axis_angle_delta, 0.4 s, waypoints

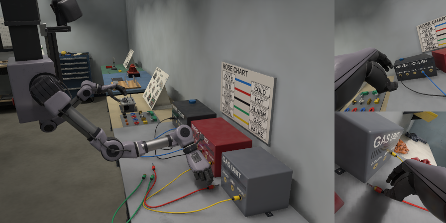R 590 -530 55, 23 -4 -97, -8 -100 2, 17, tips 15 32 124, 22 64 125, 5 64 125, -11 40 66, -27 37 59. L 492 260 259, 58 -35 -74, -81 -12 -58, 41, tips 15 -19 124, 23 -75 125, 5 -74 125, -13 -75 122, -34 -75 109. Base. Camera -26 -1380 726, 43 84 -32, 88 -46 -3

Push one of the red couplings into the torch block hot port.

right position: 2.1 0.0 -3.8; rotation: -0.22 -0.91 -0.34 3.2; gripper: 1.9; thumb: -0.1 -0.2 0.0; index: 0.0 0.2 0.0; middle: 0.0 0.0 0.0; ring: 0.0 0.0 0.1; little: 0.0 0.0 0.1
left position: 0.0 0.0 0.0; rotation: 0.29 0.77 -0.57 0.7; gripper: 4.1; thumb: 0.1 0.0 0.0; index: 0.0 0.1 0.0; middle: 0.0 0.0 0.0; ring: 0.0 0.0 0.0; little: 0.0 0.0 0.0
base: 0.0 0.0 0.0
